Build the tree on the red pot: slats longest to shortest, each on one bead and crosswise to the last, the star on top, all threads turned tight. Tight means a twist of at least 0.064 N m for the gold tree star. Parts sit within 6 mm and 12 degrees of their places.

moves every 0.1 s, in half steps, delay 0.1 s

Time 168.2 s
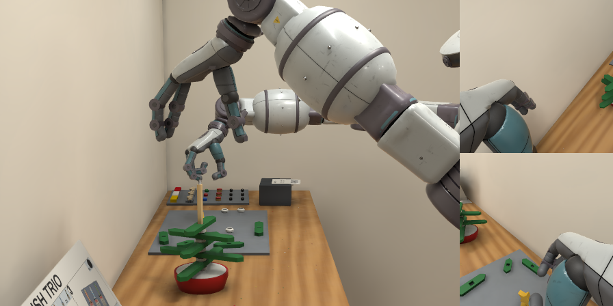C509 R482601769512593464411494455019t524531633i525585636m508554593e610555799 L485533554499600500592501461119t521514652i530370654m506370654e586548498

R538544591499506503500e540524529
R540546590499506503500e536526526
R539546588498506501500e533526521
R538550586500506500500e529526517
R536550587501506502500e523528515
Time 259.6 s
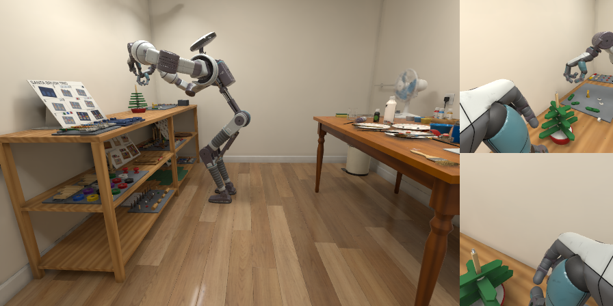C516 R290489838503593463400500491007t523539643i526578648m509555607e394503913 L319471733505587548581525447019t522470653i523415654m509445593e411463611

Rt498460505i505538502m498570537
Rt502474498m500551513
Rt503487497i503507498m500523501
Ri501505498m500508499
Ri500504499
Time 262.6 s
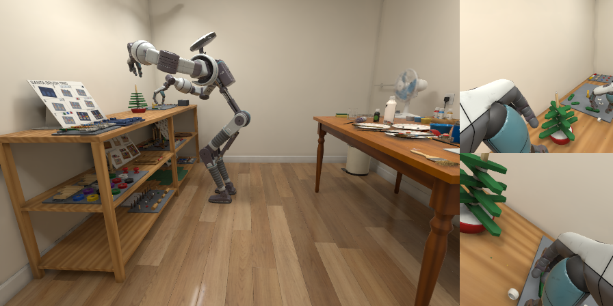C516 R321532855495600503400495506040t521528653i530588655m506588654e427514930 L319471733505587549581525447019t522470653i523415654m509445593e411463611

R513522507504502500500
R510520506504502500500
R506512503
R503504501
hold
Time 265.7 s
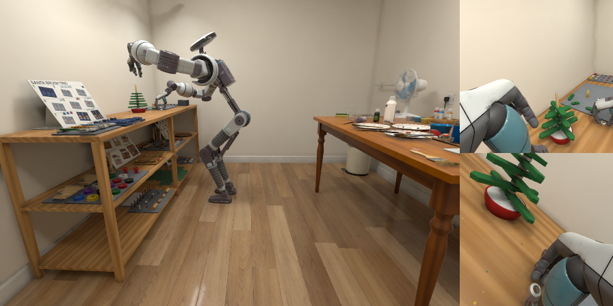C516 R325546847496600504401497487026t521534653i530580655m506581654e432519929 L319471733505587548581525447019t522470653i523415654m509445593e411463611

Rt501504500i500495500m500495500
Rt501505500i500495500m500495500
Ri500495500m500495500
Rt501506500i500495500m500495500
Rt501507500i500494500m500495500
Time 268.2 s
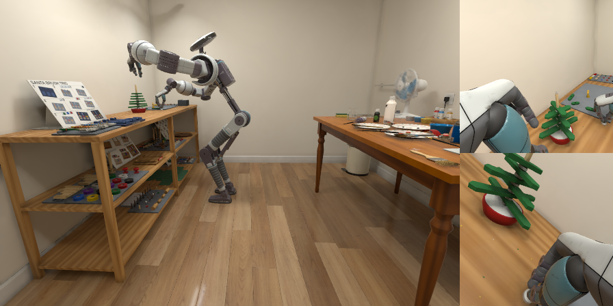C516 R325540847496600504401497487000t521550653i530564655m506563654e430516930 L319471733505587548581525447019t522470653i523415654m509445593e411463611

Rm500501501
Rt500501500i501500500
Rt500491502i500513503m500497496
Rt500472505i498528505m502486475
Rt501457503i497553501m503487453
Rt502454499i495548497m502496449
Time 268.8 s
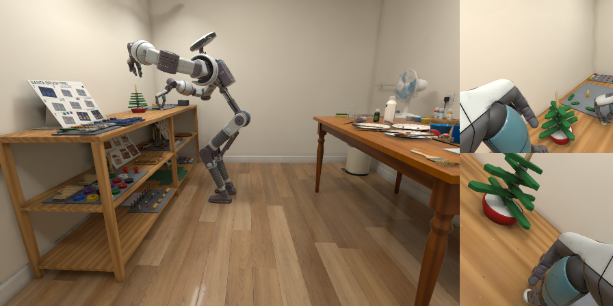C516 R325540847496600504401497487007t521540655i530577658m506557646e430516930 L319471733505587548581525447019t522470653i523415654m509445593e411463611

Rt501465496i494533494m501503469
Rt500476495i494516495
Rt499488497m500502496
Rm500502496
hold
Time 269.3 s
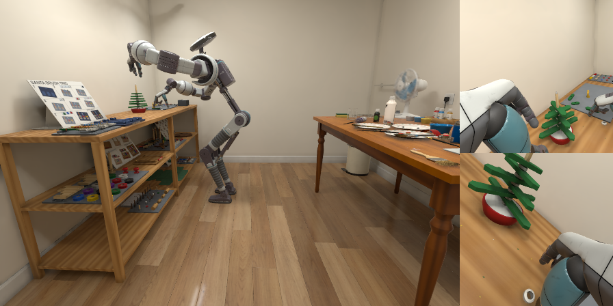C516 R325540847496600504401497487083t521487652i522629653m509553595e430516930 L319471733505587548581525447019t522470653i523415654m509445593e411463611

Rt500504501i500491502
R499500503495500498500t500507501i500487502
R498502505492500498500t500510501i500486501
R499502507492498498500t500511500i500489500
R499502507492498498500t500511500i500490500
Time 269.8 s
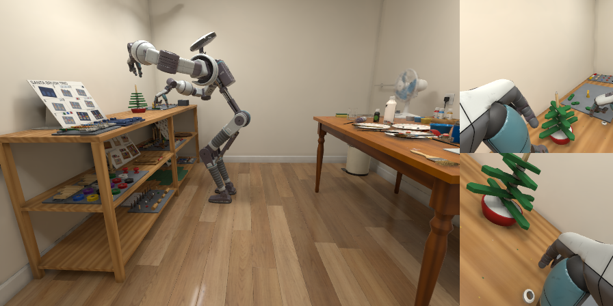C516 R325540848497600501401497487071t522494653i522616655m509554593e431516930 L319471733505587549581525447019t522470653i523415654m509445593e411463611

R498502505490500499500t500511500i500490498
R499502507490500499500t500511500i501489492
R499502507490498499500t500510497i502489486
R498502508490498499500t501510490i503491483
R498504508489500497500t502511484i502491489
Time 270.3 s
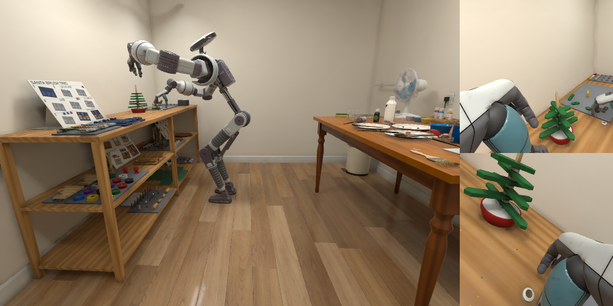C516 R325540849499600493401498486044t522511653i523598647m509554593e435515932 L319471733505587549581525447019t522470653i523415654m509445593e411463611

R499504507489500497500t502509483i501491494
R498504505489498497500t501507489i500496499
R499502507490498499500t500505495i500497500
R498502508490500499500
R498502508489500497500i500498500
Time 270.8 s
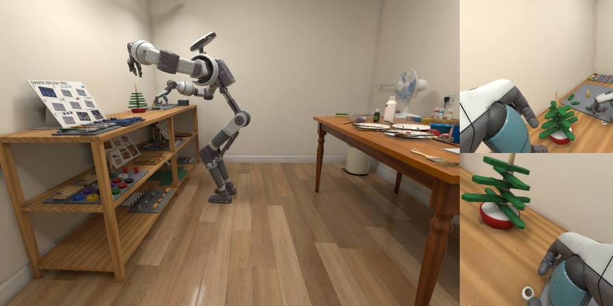C516 R325541850501599483401498485025t524525634i525587635m509554593e439515933 L319471733505587549581525447019t522470653i523415654m509445593e411463611

R499504507489500497500t500502500
R499504507490498499500t500504500
R499504507490498499500t500501499i500498499
R498502508489500497500t500501500i500500499
R497502506489500497500
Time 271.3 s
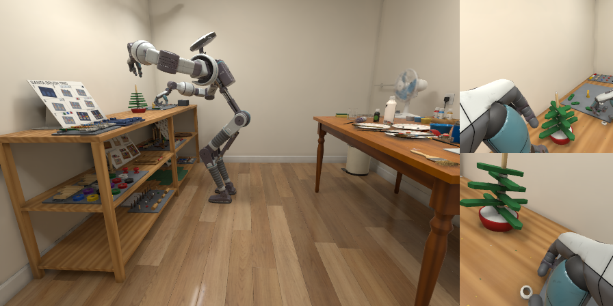C516 R325542852503597474401499484020t524529633i525585635m509554593e442515934 L319471733505587549581525447019t522470653i523415654m509445593e411463611

R498502505490498499500t500503500i500498500m500500498
R501504506490498499500t501505499i501495499m500499496
R499504507492500498500t500501500i500501501m500500501
R498502505492500498500
R497502504495500498500
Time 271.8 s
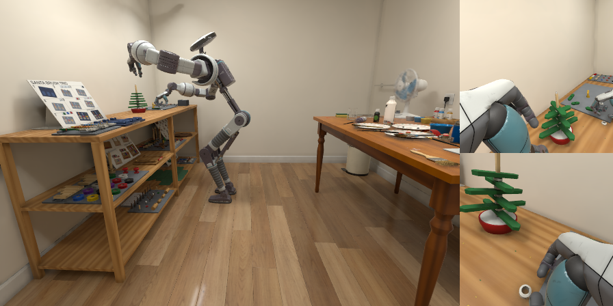C516 R324542854506594465401500484016t524532633i526583635m509554592e444516935 L319471733505587548581525447019t522470653i523415654m509445593e411463611

R499502503497500499500
R500500500
hold
hold
R502516483
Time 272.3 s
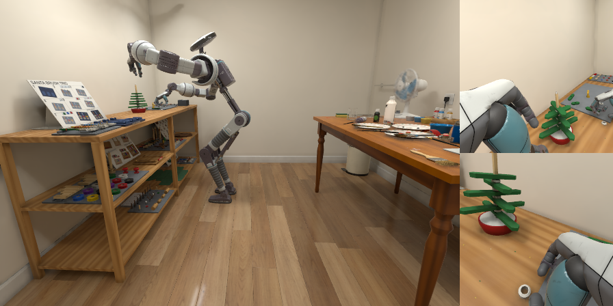C516 R324543854506593463401500484019t524531633i525586635m509554593e445516935 L319471733505587548581525447019t522470653i523415654m509445593e411463611

R503532469499500503500
R504538470
R504532482e504510495
R503520489
R503510496
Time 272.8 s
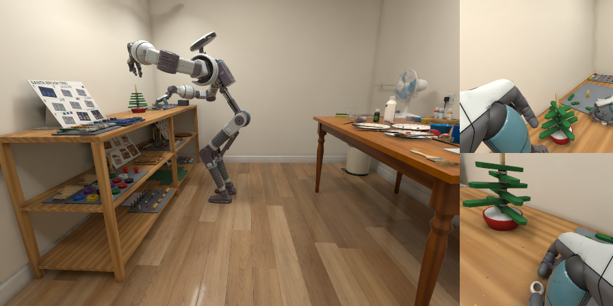C516 R325550848505593463401499483019t524531633i525586635m509554593e445519933 L319471733505587548581525447019t522470653i523415654m509445593e411463611

hold
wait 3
R500502500
hold
R500504500
hold
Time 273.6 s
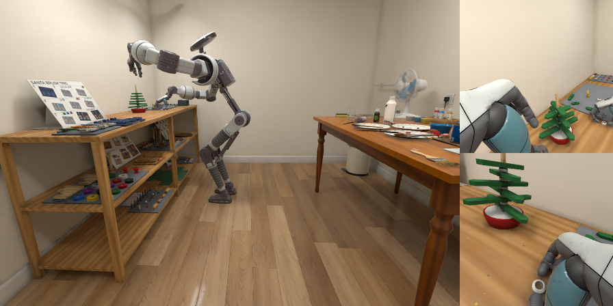C516 R325551848505593463401499484019t524531633i525586635m509554593e445520933 L319471733505587548581525447019t522470653i523415654m509445593e411463611

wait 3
R500498500t500503500i500496500
R498494501t500505500i500495500
R497494499i500495500
Ri501495500
Ri501495500
Rt500501500i501495500
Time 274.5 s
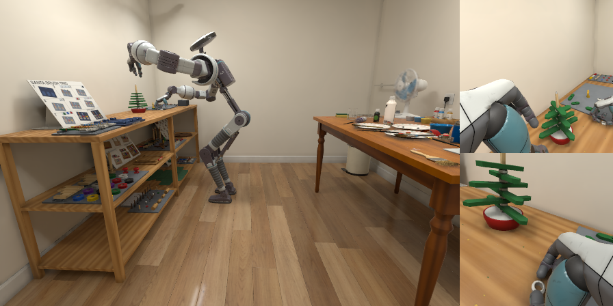C516 R325550848505593463401499484010t524536633i526579635m509554593e444519933 L319471733505587548581525447019t522470653i523415654m509445593e411463611

Rt500502500i500495500
Rt500503500i500495500
Rt500499500i500499500m500500499
Rt500502499i500498498m500500497
Ri501497497m500499496
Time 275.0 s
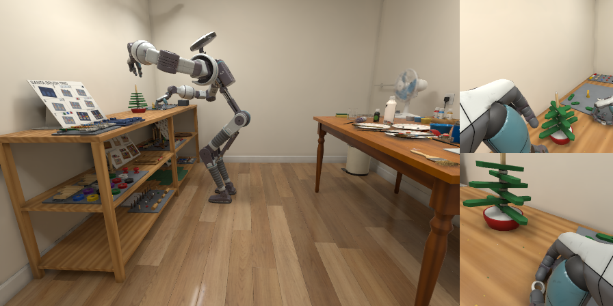C516 R325550848505593463401499484008t524536634i526575636m509554593e444519933 L319471733505587548581525447019t522470653i523415654m509445593e411463611

Rt500504498i501496498m500499496
Rt500504499m500500496
Rm500500496
Rm500500496
Rm500500496
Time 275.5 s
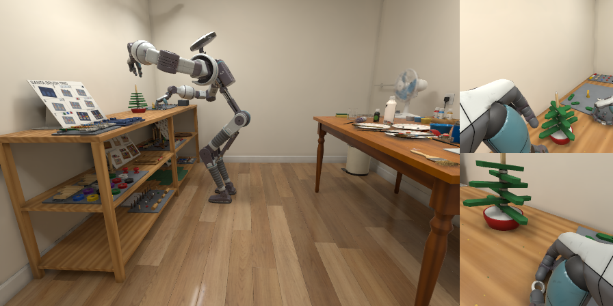C516 R325550848505593463401499484008t524536633i527575635m509554587e444519933 L319471733505587548581525447019t522470653i523415654m509445593e411463611

hold
Rm500501497
hold
R500500500
R500494500
R500486500
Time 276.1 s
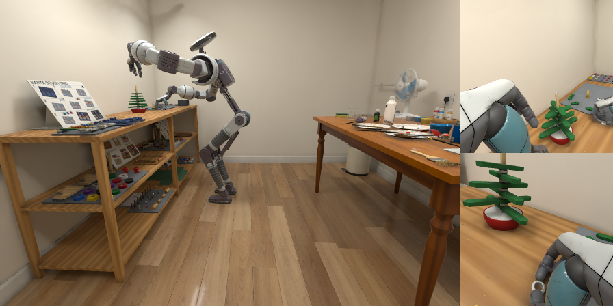C516 R325550848505593463401499484008t524536633i527575635m509555582e444519933 L319471733505587548581525447019t522470653i523415654m509445593e411463611

R500480500
R500482500
R500490500
R500496500
hold
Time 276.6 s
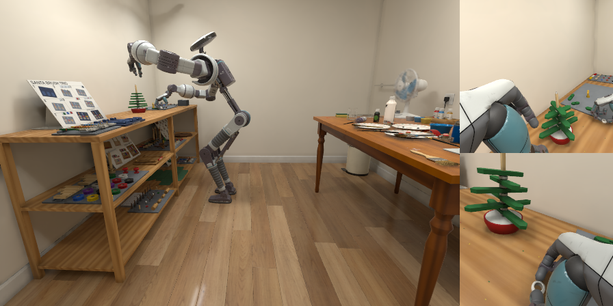C516 R325546848505593463401499484008t524536633i527575635m509555582e444518933 L319471733505587548581525447019t522470653i523415654m509445593e411463611

hold
R494480494
R485458485
R472440470500502500500
R463430459
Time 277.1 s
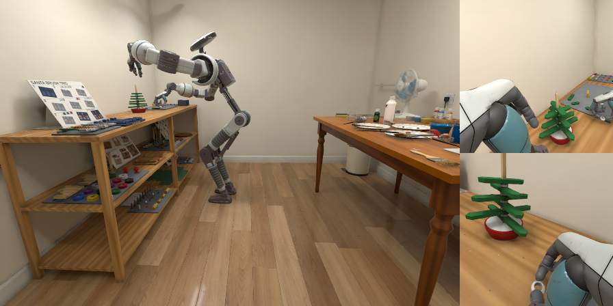C516 R323540846505593463401499484008t524536633i527575635m509555582e441518932 L319471733505587548581525447019t522470653i523415654m509445593e411463611

R459422452
R458418453
R458418453500502500500
R458420453e416474469
R458420450e418468468
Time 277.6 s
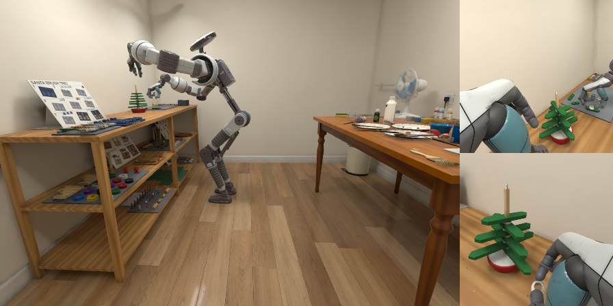C516 R312519833505593462401499485008t524536633i527575635m509555582e420516925 L319471733505587548581525447019t522470653i523415654m509445593e411463611

R458418450
R457420451501502502500
R456424449
R455424447500502500500
R452428447
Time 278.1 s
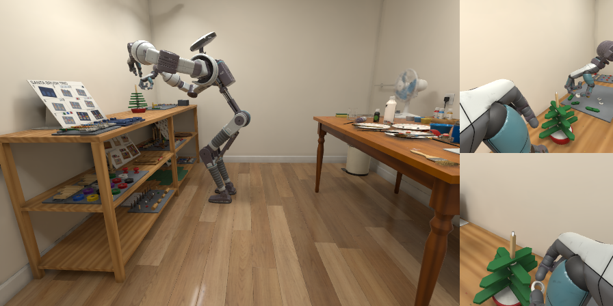C516 R300498820504593463401499486008t524536633i527575635m509555582e398507915 L319471733505587548581525447019t522470653i523415654m509445593e411463611

R450434443
R449446441
R456466449501502502500
R467486461e466478468
R482496480
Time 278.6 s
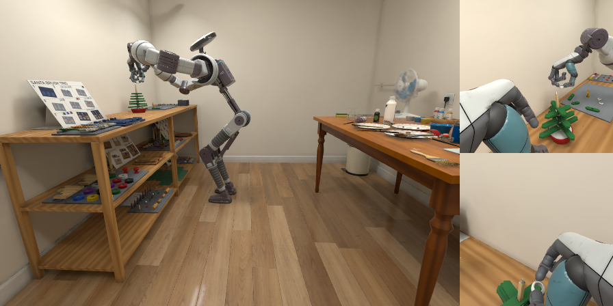C516 R287484805505593463401500487008t524536633i527575635m509555582e380497900 L319471732505587548581525447019t522470653i523415654m509445593e411463611

hold
hold
hold
R500504484
R501508470
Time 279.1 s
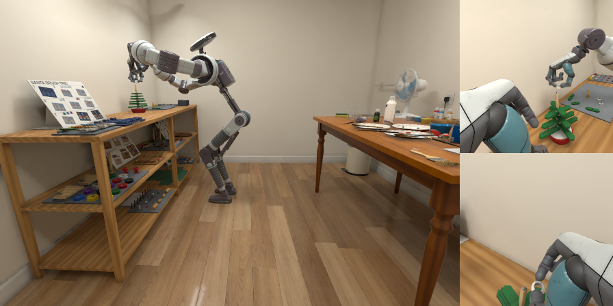C516 R286484803504593463401499487008t524536633i527575635m509555582e377496898 L319471733505587548581525447019t522470653i523415654m509445593e411463611

R503516469
R502520478
R501520490
R501518497i500497499
R501526502t500503499i500498500m500500501
